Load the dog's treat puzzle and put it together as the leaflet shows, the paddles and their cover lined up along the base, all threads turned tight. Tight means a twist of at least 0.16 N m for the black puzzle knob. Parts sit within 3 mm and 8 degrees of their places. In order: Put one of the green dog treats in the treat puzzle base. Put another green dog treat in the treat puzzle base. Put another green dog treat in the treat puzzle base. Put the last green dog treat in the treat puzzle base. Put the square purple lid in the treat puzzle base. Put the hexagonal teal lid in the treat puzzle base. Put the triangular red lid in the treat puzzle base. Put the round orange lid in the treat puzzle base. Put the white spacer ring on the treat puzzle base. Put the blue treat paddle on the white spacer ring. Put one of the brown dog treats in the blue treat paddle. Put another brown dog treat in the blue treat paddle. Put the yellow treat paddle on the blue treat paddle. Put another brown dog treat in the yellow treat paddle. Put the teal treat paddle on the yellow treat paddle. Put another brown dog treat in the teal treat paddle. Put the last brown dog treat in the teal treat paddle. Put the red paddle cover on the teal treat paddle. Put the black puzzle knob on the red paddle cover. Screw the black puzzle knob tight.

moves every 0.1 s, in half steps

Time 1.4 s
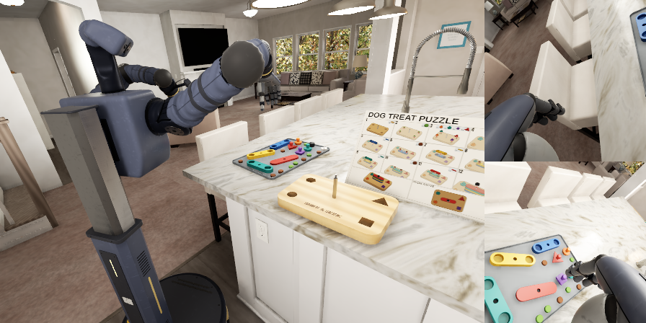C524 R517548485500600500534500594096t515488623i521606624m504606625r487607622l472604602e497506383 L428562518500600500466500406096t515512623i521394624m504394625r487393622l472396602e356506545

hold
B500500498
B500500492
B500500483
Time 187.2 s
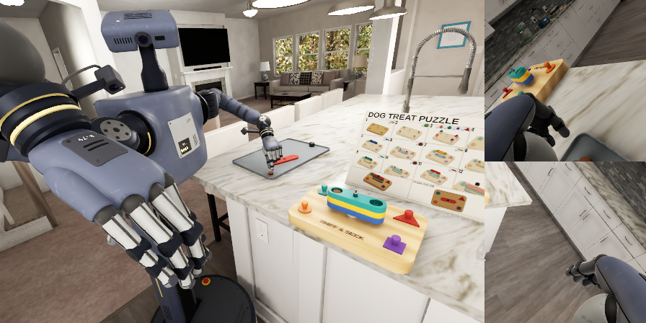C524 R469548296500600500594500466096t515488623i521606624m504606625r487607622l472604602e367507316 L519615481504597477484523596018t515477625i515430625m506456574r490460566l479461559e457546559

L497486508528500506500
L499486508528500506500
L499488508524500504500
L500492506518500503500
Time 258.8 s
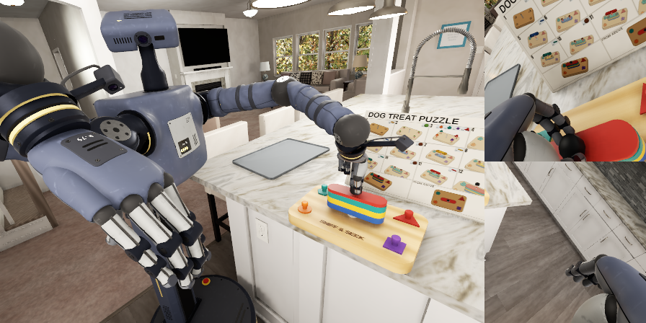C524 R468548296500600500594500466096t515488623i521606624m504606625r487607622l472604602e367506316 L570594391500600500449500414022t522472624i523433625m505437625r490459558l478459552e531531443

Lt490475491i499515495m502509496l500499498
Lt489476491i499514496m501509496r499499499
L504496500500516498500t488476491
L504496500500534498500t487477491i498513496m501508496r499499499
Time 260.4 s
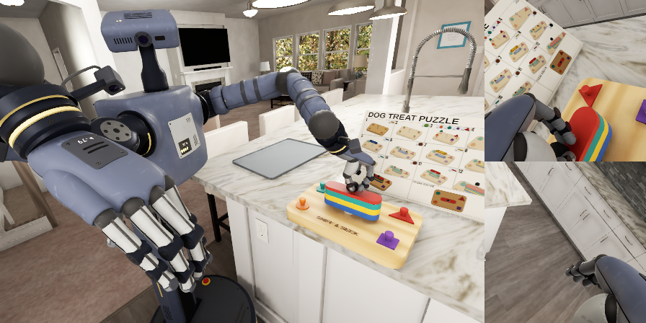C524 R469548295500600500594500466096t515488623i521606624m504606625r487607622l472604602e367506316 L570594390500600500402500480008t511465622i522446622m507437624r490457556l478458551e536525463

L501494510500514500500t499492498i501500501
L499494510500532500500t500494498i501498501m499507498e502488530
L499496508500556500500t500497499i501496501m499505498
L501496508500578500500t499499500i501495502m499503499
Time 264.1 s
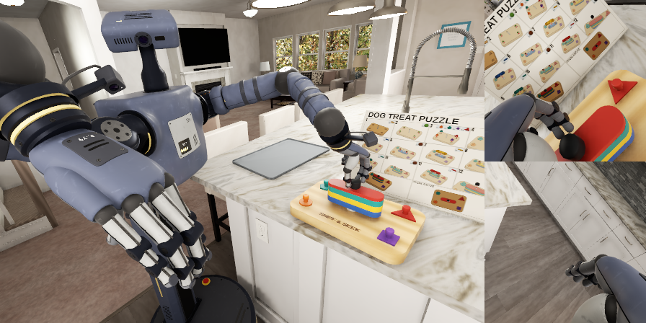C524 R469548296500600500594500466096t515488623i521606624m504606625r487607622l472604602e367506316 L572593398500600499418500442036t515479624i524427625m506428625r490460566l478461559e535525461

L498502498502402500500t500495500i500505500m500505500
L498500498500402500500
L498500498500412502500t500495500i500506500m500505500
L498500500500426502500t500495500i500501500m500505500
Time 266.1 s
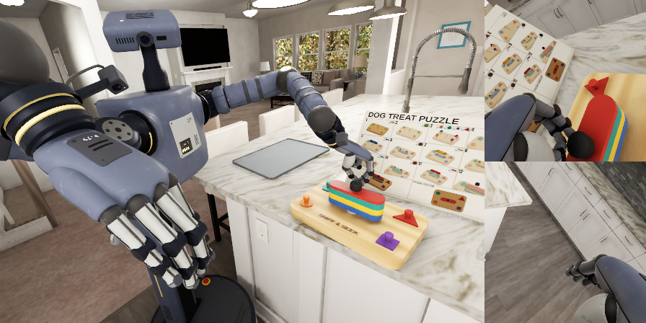C524 R469548296500600500594500466096t515488623i521606624m504606625r487607622l472604602e367506316 L573594398500600501400500501000t508450616i524438624m507440623r490458556l478458551e537525476

Lt508503503i499508498m499505499r499498499
L490496493498512502500t506507504i499506499m500502500
L492496493500528502500t505510504i499505499m500501500
L490496493500550500500t505511505i500504500m500500501
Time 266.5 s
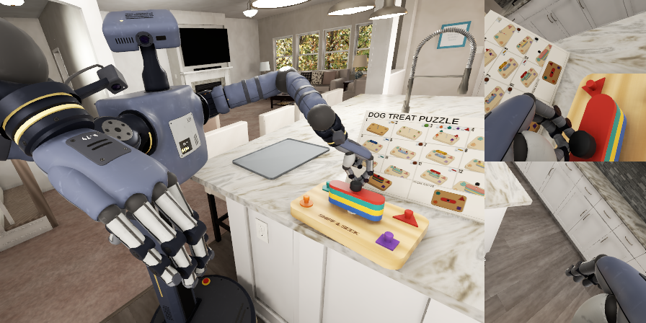C524 R469548296500600500594500466096t515488623i521606624m504606625r487607622l472604602e367506316 L573593399500600501400500510000t511452619i523437625m506441624r490457556l478458551e537525479

L488498493498574500500t505512504m500499500r500501502l501501501e496504556
L488498493498588502500t504511504i500504499r500501503l501501502
L487498491498590502500t503507502i500505498m500498500r500502504l501502503
L487500489498586502500t500507502i500504498m500497501r500502509l501502508e496508534
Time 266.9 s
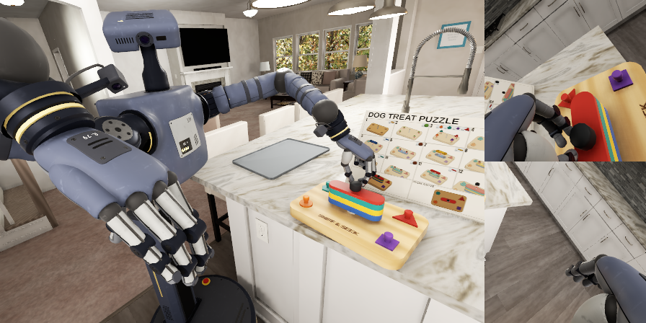C524 R469548296500600500594500466096t515488623i521606624m504606625r487607622l472604602e367506316 L574593400500600501422500563012t515464623i523433627m506440624r490458558l479459553e536527491

L487500487498580500500i501506498
L489498491498574500500i501505499l500501505
L490496493498564500500
L492498495498552500500
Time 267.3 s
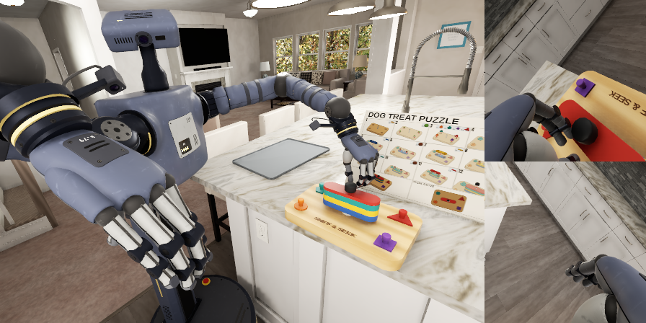C524 R469548296500600500594500466096t515488623i521606624m504606625r487607622l472604602e367506316 L573593398501600501465500594017t515469624i523437625m506438625r490460566l479461560e536532494

L492498497498534502500i501504499
L488498497500516502500i502504499
L488496499
hold
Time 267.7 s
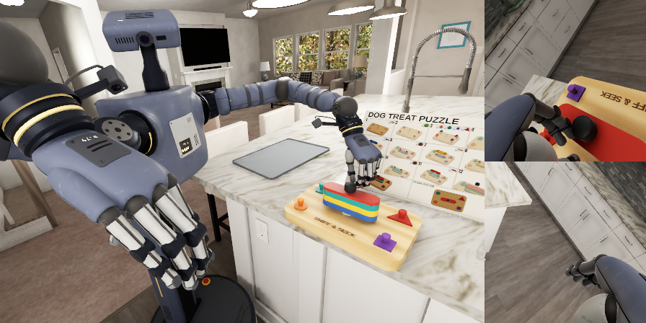C524 R469548295500600500594500466096t515488623i521606624m504606625r487607622l472604602e367506316 L574593398501600500479500598017t515469624i524437625m506438625r490460566l478461560e537535493

L486498499
L488498499t500501500i501503499m500498500
L488498499500498502500t500509500i501493499m500490500
L488498499500492502500i502491499
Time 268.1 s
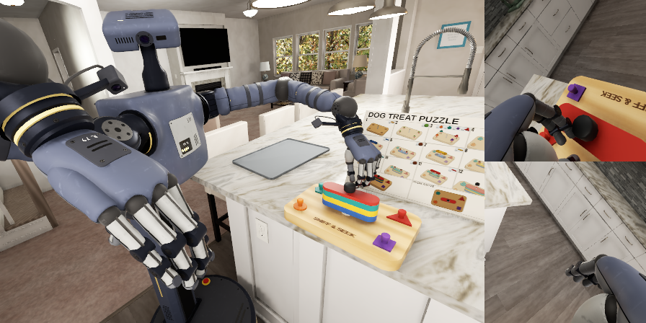C524 R469548296500600500594500466096t515488623i521606624m504606625r487607622l472604602e367506316 L573594398500600500478500597020t515471624i524436625m506435625r490460566l478461560e537535494

L488496497498488500500t500508500i501490500
L490494495498486500500i501490501e498482502
L483496483500480500500i501491501e499470490
L468496464500468500500i501492501
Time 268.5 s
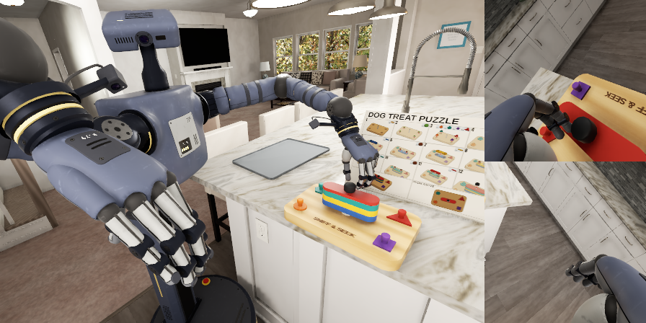C524 R469548296500600500594500466096t515488623i521606624m504606625r487607622l472604602e367506316 L572593398500600500466500594037t514479624i524426625m506428625r490460566l478461560e536531494

L470498466500454500500
L487498483500442500500i499501500e500474476
L500500498500434500500i499504500
L502500502500422500500
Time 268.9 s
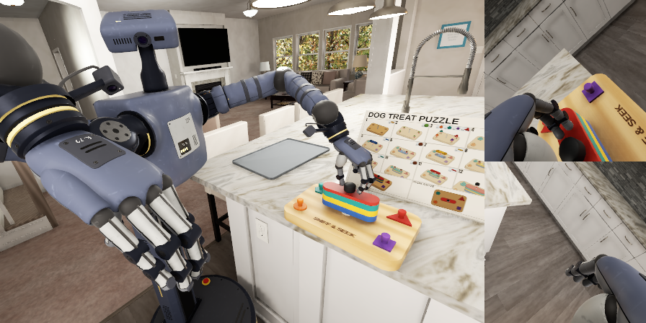C524 R468548295500600500594500466096t515488623i521606624m504606625r487607622l472604602e367506316 L568593393500600500431500573038t514479624i524425625m506428625r490460566l478461560e536525488

L502500500500408500500
L500500498500398500500e501484426
L498500496500394500500
L500500496500392500500
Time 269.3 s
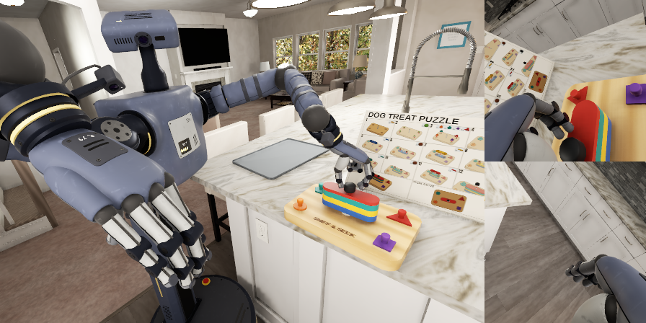C524 R468548296500600500594500466096t515488623i521606624m504606625r487607622l472604602e367506316 L568593393500600500400500509037t514480624i524427625m506428625r490460566l478461560e536522473

L500500498502392500500t501499500e491510399
L500502502502392502500
L500502500500392502500e482524405
L498502500500392502500t500493500i500507500m500507500
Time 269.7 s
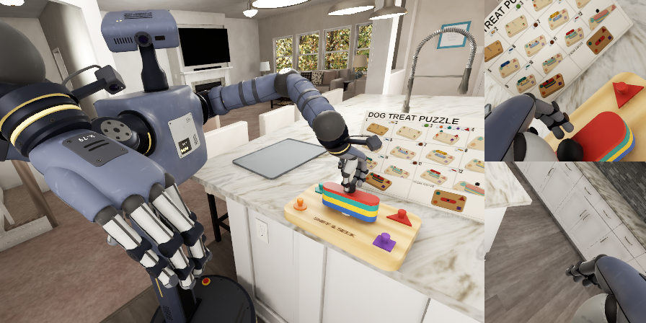C524 R469548296500600500594500466096t515488623i521606624m504606625r487607622l472604602e367506316 L568593393500600499425500434036t515479624i524427625m506428625r490460566l478461560e534526453

L498500500502392500500t500497500i500501500m500501500
L498502500502400502500t501485497i499507499m500506498r500500498l500500498e473554426
L498502500500418502500t500501500i500505500m501500500r501500500l501500500
L498502502500456500500t500502500i500504500m500500501e484516463
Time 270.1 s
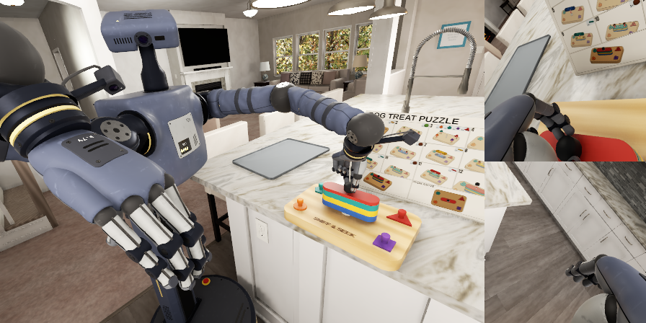C524 R469548295500600500594500466096t515488623i521606624m504606625r487607622l472604602e367506316 L568593393500600500488500401026t515472624i523433625m506430625r490460565l478461559e528536437

L498500502500512500500t501497500i500501500m500502500r500500501
L498500500500556500500t502480495i499506498m499509497r500500498l500499498e521488546
L500500500500580500500t503467487i498514495m499516493r500500497l500500497
L500500500500590500500t502467486i498515494m499516493r500500497e525470570
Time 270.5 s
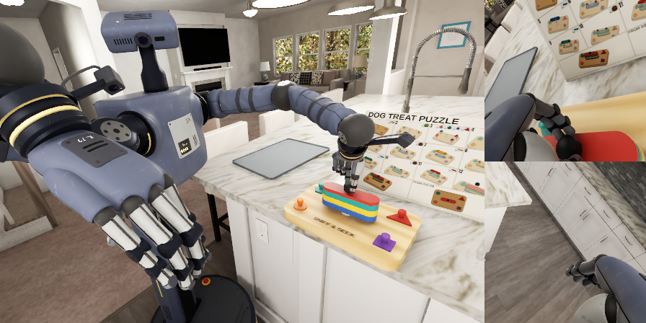C524 R468548296500600500594500466096t515488623i521606624m504606625r487607622l472604602e367507316 L568593393500600500459500409023t519470624i524434625m506431625r490460564l479461558e531534444

L502498502500592500500i498516495r500500497l501500497
L502498504500592500500t496470487i498515495m501516494r500500497
L502498502500594500500t493470487l501499498
L500498504500584500500t491471487r500500497l500500498
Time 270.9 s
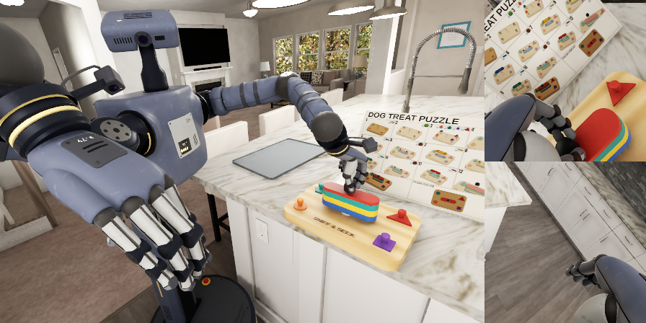C524 R469548295500600500594500466096t515488623i521606624m504606625r487607622l472604602e367506316 L568593392500600500410500456014t524466623i523440623m506434624r491460561l480460555e536528460

L497496508500562500500t490474488i498509497l500500498
L499496512500546500500t488478490i499505498r499500497l500500498
L499496512498540500500t495476489i499509497m499515495r499499498l500499498
L501496512498530500500t495479492i499507499m499514496
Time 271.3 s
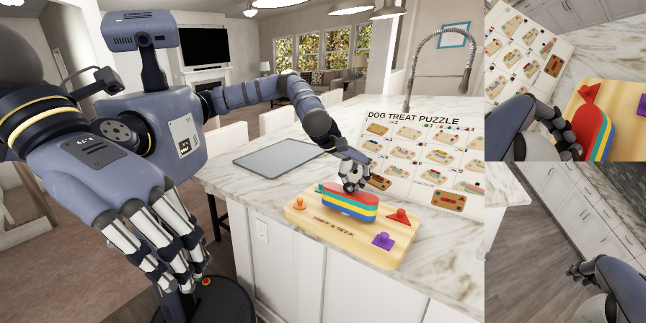C524 R469548295500600501594500466096t515488623i521606624m504606625r487607622l472604602e367506316 L568594392500600500400500495006t524461621i523444622m506434624r490460558l479460553e537528470

L503496512500516500500t494483493i499505499m500512496r500499499
L503496510t493488496i499502500m501510497r500499499l500499499
L501498508t491493498i500500499m501507498r500499499
Lt491498500i500498501m500505499
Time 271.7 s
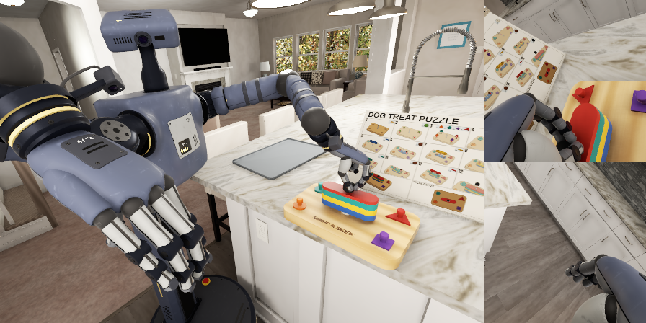C524 R469548295500600500594500466096t515488623i521606624m504606625r487607622l472604602e367506316 L568593392501600501400501503005t526460622i522444623m506435625r490459557l478459551e537528472

L501498508498494502500t493499500i500497501m500504499
L501498508498488502500t492506501i501493502m500500499r500500503l501501502
L501498508500484500500t491514502i501488502m500495500r500501504l501502505
L501498508502482500500t490517502i501487501m500493500r500501508l501503506e497490484
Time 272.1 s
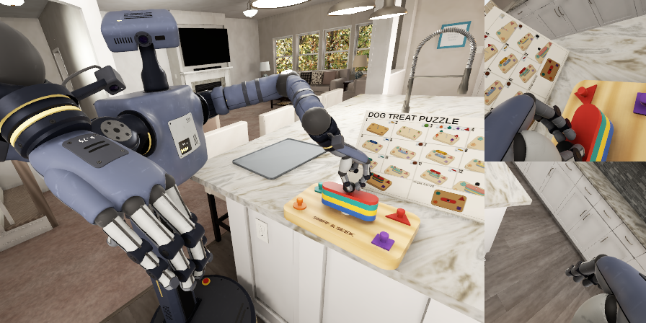C524 R469548295500600500594500466096t515488623i521606624m504606625r487607622l472604602e367506316 L568593392500600500400500496014t525464623i523437625m506433625r490459559l479460553e537528471

L499500510500478500500t489518501l500501506e497492482
L495500512500470500500t489513500
L495500510500458500500t494506499r500500502l500500502
L500500502500446500500t499500500l500500501
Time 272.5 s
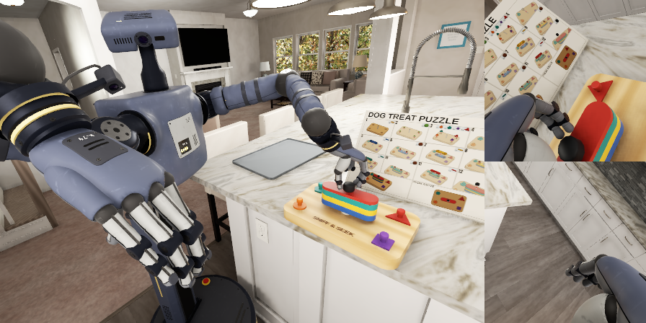C524 R469548296500600500594500466096t515488623i521606624m504606625r487607622l472604602e367506316 L567593394501600500403500474040t512482624i524428625m506427625r490459565l479461559e537527467

L500502498500438502500t502489500i500507500m500507500r500500501
L500500498500434502500t503494500i500501500m500501500
L500498500500434500500t503484497i499507499m500507498r500500499l500500498e488510439
L498500500502436500500t501496500i500505500m500501500r500500501l501500500
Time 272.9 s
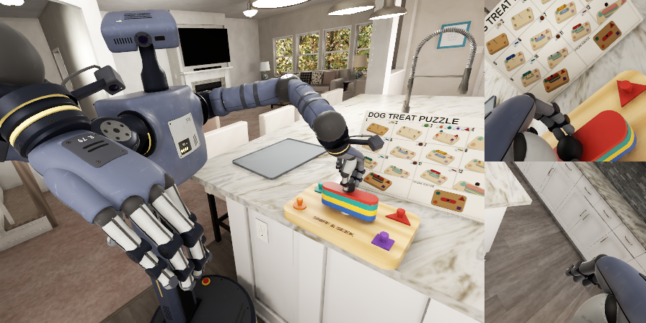C524 R469548295500600500594500466096t515488623i521606624m504606625r487607622l472604602e367506316 L567593394500600499427499432028t515474624i524431625m506430625r490460566l478461559e535530455

L500498500502462500500t500502500i500504500m500499500
L500500500500512500500t502495499m500503499r500500501
L500500502500536500500t503480494i498508497m499511496r500500497l500499498
L498500502500526500500t504470489i498514495m499516494l500500497
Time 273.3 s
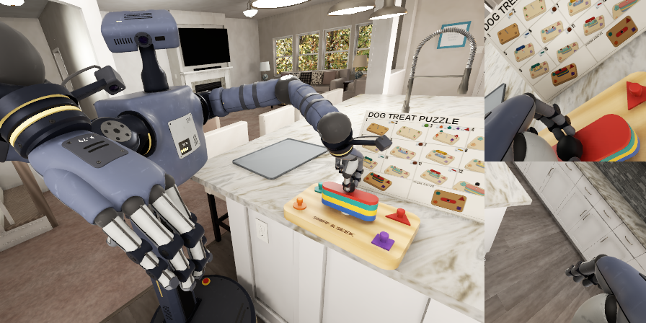C524 R469548295500600500594500466096t515488623i521606624m504606625r487607622l472604602e367506316 L567593394500600500429500430025t516473624i524434625m506431625r490460566l479461559e534531454

L500500502500516500500t502471489
L500498500500524500500t501469487i498515494m500515494r500500497l501500498
L500498502500534500500t500470488i498515495r500500497l501499498
L500498502498540500500l501499498
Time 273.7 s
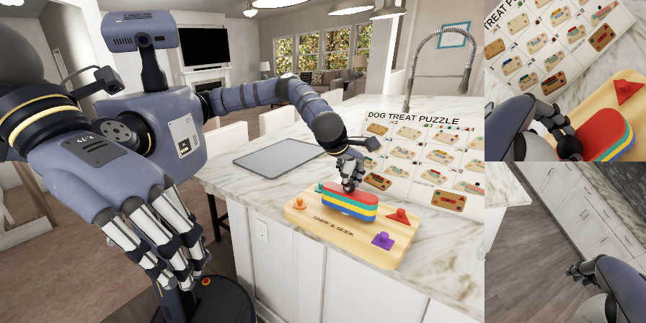C524 R468548295500600500594500466096t515488623i521606624m504606625r487607622l472604602e367507316 L567593394500600500417500444022t520471623i523434625m505433624r490460562l479461556e535530458

L502498500498534500500t497469487i498516495r500500497l500500498e504486528
L502498498500518498500t494468486l500500498
Lr500499497l500500498
hold
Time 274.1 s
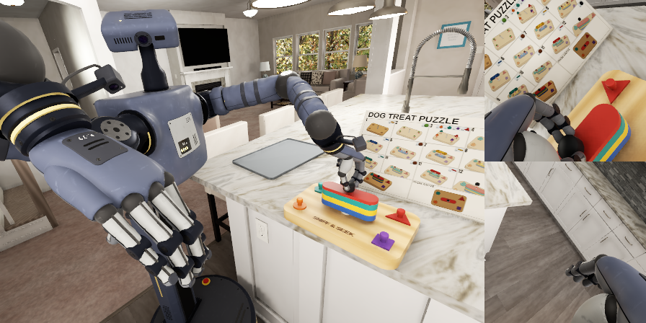C524 R468548296500600500594500466096t515488623i521606624m504606625r487607622l472604602e367506316 L567593394500600500410500457021t523471623i523434625m505434624r490460559l479460553e536528462

L502498498t491469486r500499498l500499498
L502498498500510500500
L502498498500524500500t489469486r499499498
L502498498498536500500
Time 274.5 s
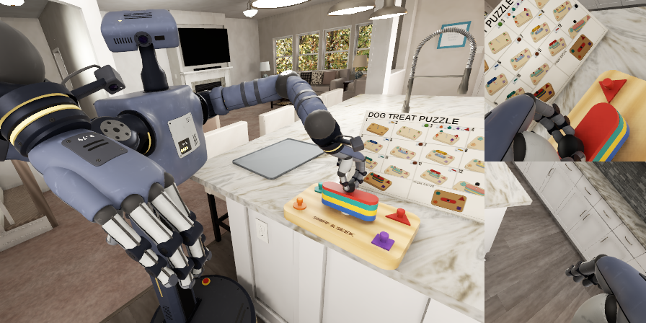C524 R468548296500600500594500466096t515488623i521606624m504606625r487607622l472604602e367506316 L567593394500600501407500463021t523470623i523433625m505434624r490459557l479459551e536528463

L502498498498542500500t487469486r499499499l500499499
L502498500500536500500
L500498502
L500498502500506500500t485471486i499513495r500499500
